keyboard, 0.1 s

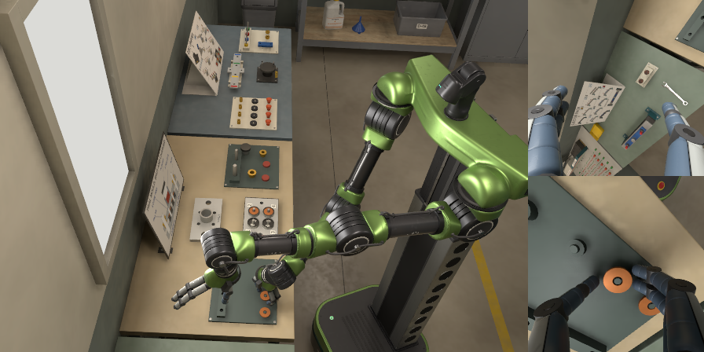R 68 1685 961, 0 100 0, 68 0 -73, 46, tips 0 -32 145, 12 31 147, -12 31 147. L -119 1209 669, -47 87 -14, 81 49 32, 126, tips 0 75 145, 12 -74 147, -12 -74 147. Base. Camera 2561, 3 73 68, 100 -4 0

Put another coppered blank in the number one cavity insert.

R> x10 thumb 0 2 0 index 0 -2 0 middle 0 -2 0
